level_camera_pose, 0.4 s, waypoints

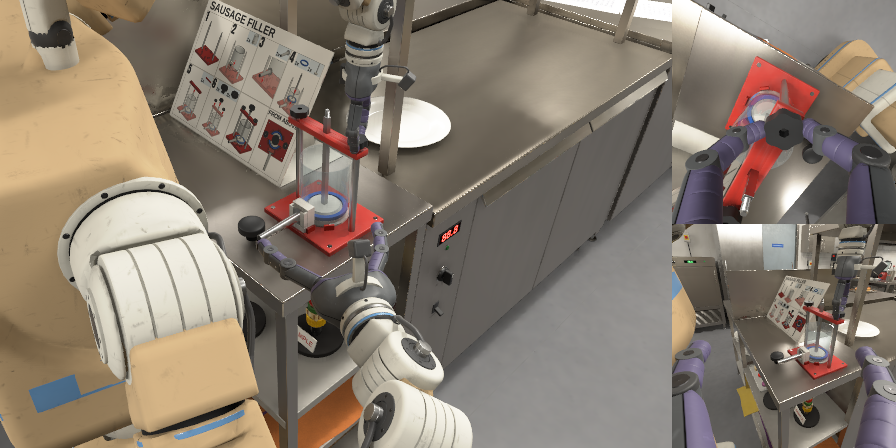R 4 500 600, -31 7 95, 95 3 31, 126, tips 0 -74 146, 0 74 147. L 59 562 950, 0 100 0, -25 0 -97, 26, tips 0 22 146, 0 -21 146. Base. Camera 778, 2 62 78, 100 -4 0
R501625400469507595595503531126t500500500i500500500 L515641488500600500475500403026t500500500i500500500 B500500500

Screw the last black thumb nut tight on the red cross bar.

L515641488500600500494500400031t500503500i500496500
